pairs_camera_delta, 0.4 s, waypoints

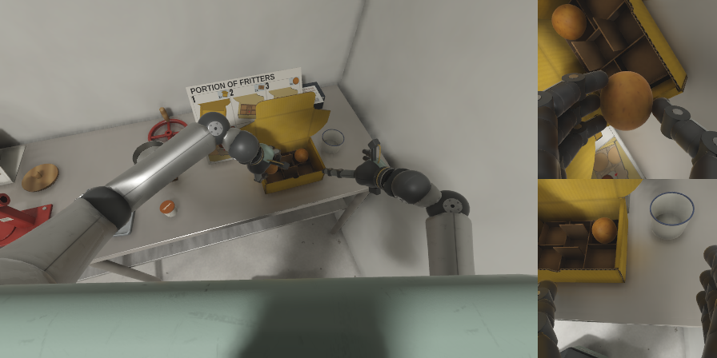R 251 -45 742, -30 -27 91, 93 -29 22, 126, tips 0 -75 145, 23 74 147, 0 74 147, -23 74 147. L -2 -43 784, 26 15 95, -38 92 -4, 45, tips 0 31 145, 23 -25 146, 0 -32 147, -23 -26 146. Base. Camera 1615, 0 -51 -86

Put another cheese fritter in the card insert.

R: position x=+0 y=+0 z=+0 rotation rx=-0.1 ry=-0.1 rz=+0.0 | L: position x=+94 y=-20 z=+18 rotation rx=-2.1 ry=+3.7 rz=+19.5 grip=-15 thumb thumb_x=+0 thumb_y=-2 thumb_z=+0 index index_x=+0 index_y=-1 index_z=+0 middle middle_x=+0 middle_y=+4 middle_z=-1 ring ring_x=+0 ring_y=-1 ring_z=+0 | base forward=+0 left=+0 turn_left=+0.0
